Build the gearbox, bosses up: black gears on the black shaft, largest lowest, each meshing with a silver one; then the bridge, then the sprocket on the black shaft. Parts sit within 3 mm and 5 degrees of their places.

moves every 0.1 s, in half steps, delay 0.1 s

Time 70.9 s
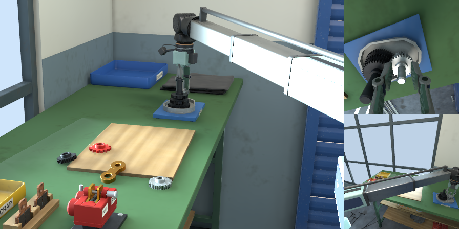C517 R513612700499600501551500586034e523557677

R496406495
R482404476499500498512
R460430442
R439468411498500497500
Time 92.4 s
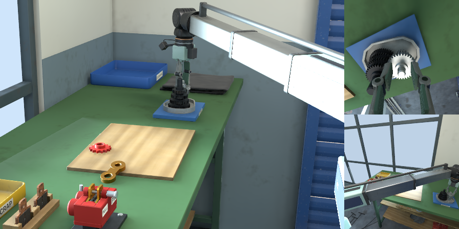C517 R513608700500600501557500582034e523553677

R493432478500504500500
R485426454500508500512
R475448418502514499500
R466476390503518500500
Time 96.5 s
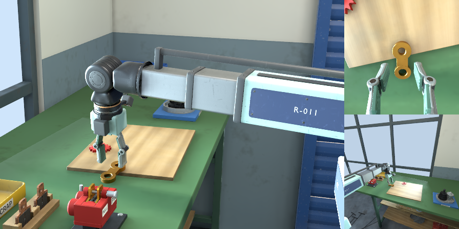C517 R466623546504598518592504462046e487567526

R501526504
hold
hold
hold
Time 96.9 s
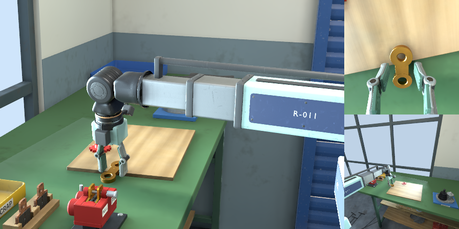C517 R466628547504598518593504462046e487572527

hold
R500500500500500500469
hold
hold
hold
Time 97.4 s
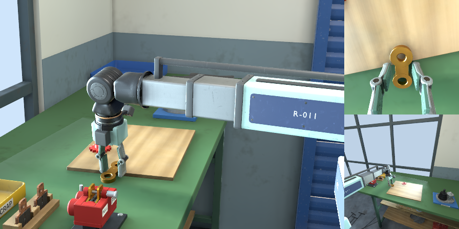C517 R466628547504598518593504462028e487572527

hold
hold
R500488500
R500466500
R505436514
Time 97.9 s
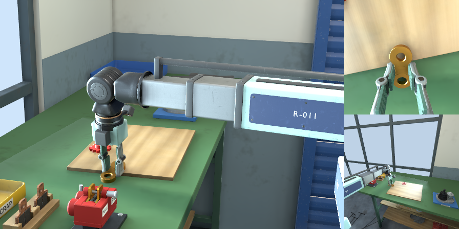C517 R466628547504598518592504462024e487572527

R512412536
R521406570497498500500
R530418598
R536438619496496501500
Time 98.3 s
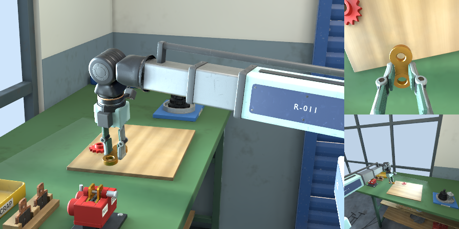C517 R468616551503598518593504462024e489562531

R540456631497496500500
R543468634496496501500
R542474637497496500500
R542478637496496501500
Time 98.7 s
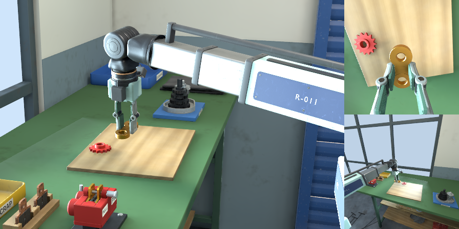C517 R474607572503599515593503464024e493554550

R543480638496496501500
R543482638494496499500
R543480638494494499500
R541480638494494499500
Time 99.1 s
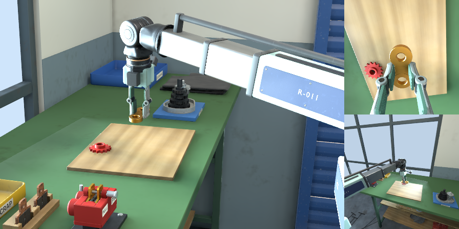C517 R481604595502599512594502467024e499551572

R542480637496494501500
R542480637496496501500
R543480638496496501500
R543480638496496501500
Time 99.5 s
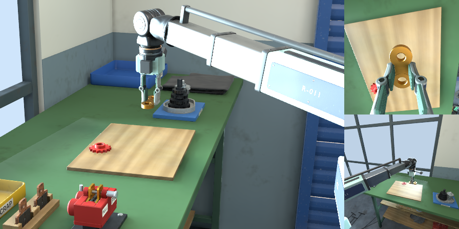C517 R488601618501600509595501470024e504548594

R543482638496494501500
R543482638496494501500
R543484638496494501500
R542484639496496501500
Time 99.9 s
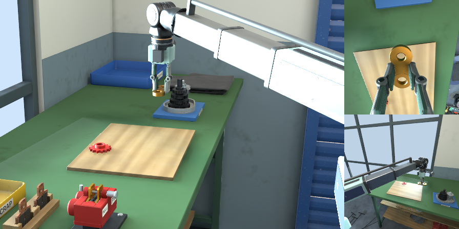C517 R495598641501600506596501472024e509545617

R542486637496496501500
R542488637496496501500
R543492638496496501500
R543494638496496501500
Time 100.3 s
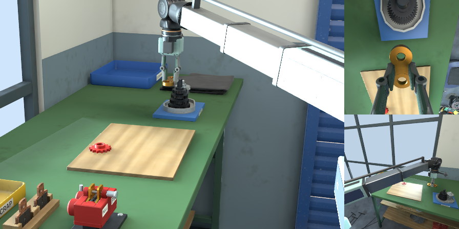C517 R502595664500600503597501475024e515542641

R541498635
R535500617497498500500
R529502594
R519502561
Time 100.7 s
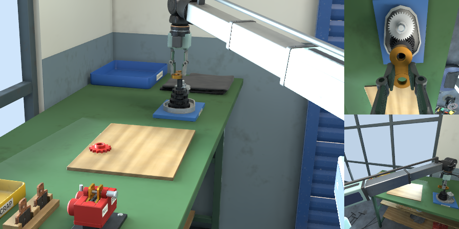C517 R509595686499600500597501477024e520542664

hold
R504500512
hold
hold
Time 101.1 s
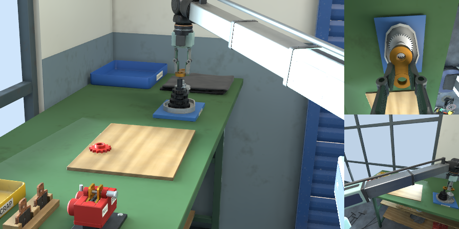C517 R512596694500600500597500477024e522542671

R499506498500498500500
R496514498498498501500
R496522498
R497524500
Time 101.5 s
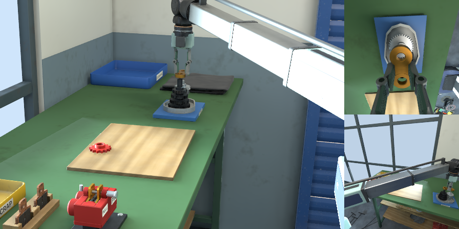C517 R511597694500600500597500478024e522543671

R500524500
R500524500
R500524500
R500524500
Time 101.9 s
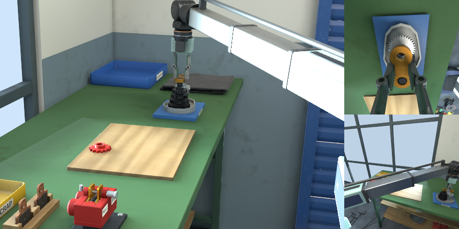C517 R511601694499600499597501478024e522547672

R500522500
R500522500
R500516500
hold
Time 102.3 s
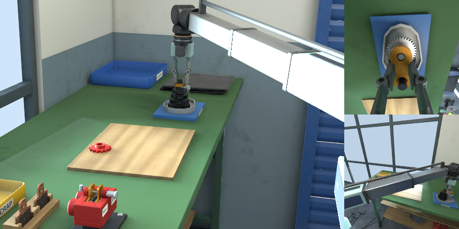C517 R511605694499600499597500478024e522550672

hold
hold
R500502500500500500510
hold
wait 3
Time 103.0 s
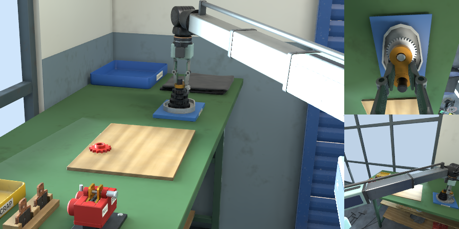C517 R511606694499600500597501478024e522551671

hold
hold
hold
R500488500
R500470500
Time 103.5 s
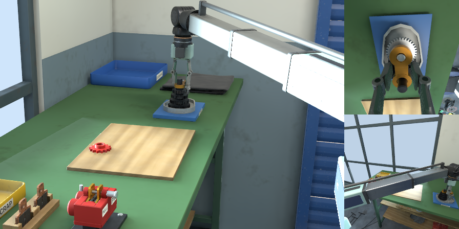C517 R511606694499600499597501478034e522551671

R494446489500500500512
R484428469
R468434442
R453460413
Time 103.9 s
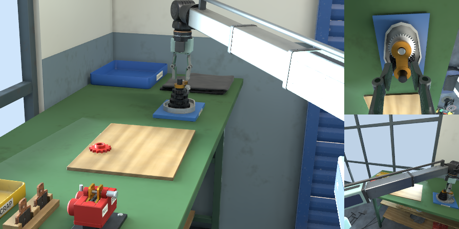C517 R510599692499600499597501478037e521545670

R442490396
R436508385
R435516383
R434522382
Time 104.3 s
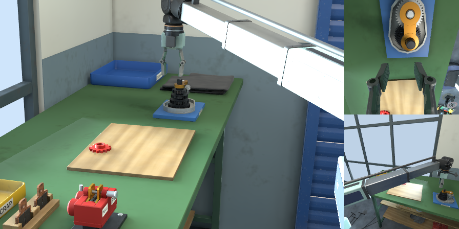C517 R502595677499600500597501478046e514541655

R435524383
R436524380
R436524380
R437526382500500500500
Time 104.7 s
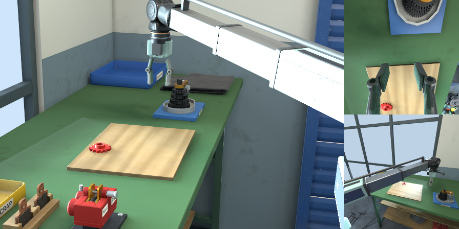C517 R491598657499600500597500478046e505545637

R435526383
R435526383
R435526383
R435526383
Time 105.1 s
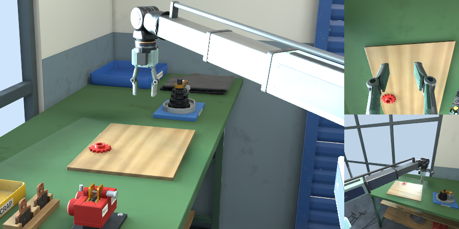C517 R480602637500600500597500478046e496549618

R435526383
R435526383
R437524382
R437524382501500502500
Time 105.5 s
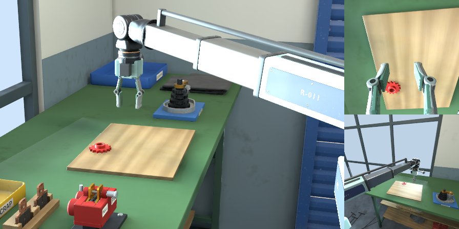C517 R469607618500600500597500478046e487553601

R436524385
R439526388
R446522403
R459518423
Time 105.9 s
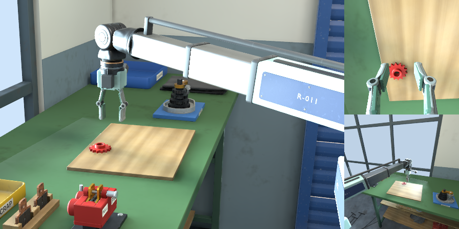C517 R459611599499600501597501478046e479556583

R472510451
R485506474
hold
hold
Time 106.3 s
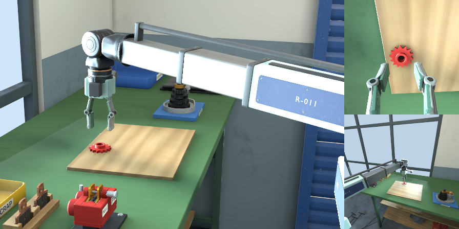C517 R453613588499600501597501478046e474558574

hold
R500514500
R500530500499500498500
R502550499
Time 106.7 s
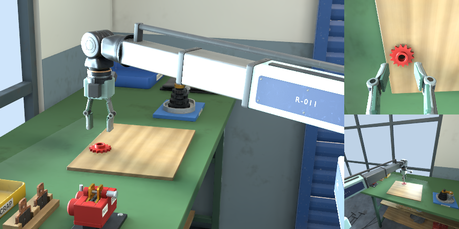C517 R453614588499600500597501478046e474559573

R500562497500500497500
R502558499
R500546500
R500528500
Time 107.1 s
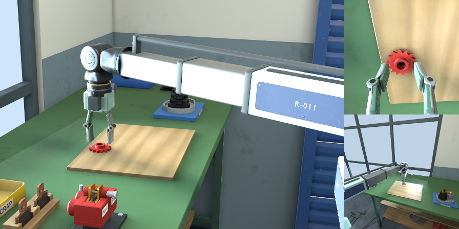C517 R453624588500600500597500478046e473566573

hold
hold
hold
R500500500500500500472
hold
